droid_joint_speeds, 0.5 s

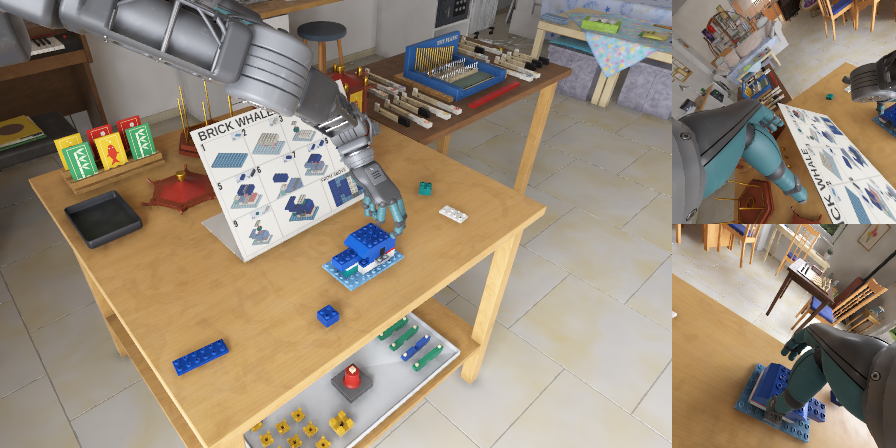R joints 60 31 -101 59 48 -78 138, 561 -366 95, 2 0 -100, -1 -100 0, 72, tips 15 3 124, 23 91 125, 6 90 125, -10 40 66. L joints 69 17 -84 112 34 -97 88, 457 -51 379, 0 0 -100, -100 0 0, 96, tips 15 12 123, 21 -106 124, 4 -106 125, -13 -107 122. Torso joints 537. Base. Camera -53 -931 747, 51 59 -62, 76 -65 0

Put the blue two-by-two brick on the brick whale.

[-0.01, 0.49, -0.09, 0.75, -0.12, -0.10, 0.28, 0.57, 0.002, 0.021, -0.001, 0.000, -0.015, -0.001, 0.000, -0.014, -0.001, 0.000, 0.000, -0.002, 0.00, 0.00, 0.00, 0.00, 0.00, 0.00, 0.00, 0.00, 0.000, 0.000, 0.000, 0.000, 0.000, 0.000, 0.000, 0.000, 0.000, 0.000, 0.000, 0.000, 0.001, 0.000, 0.000, 0.000]
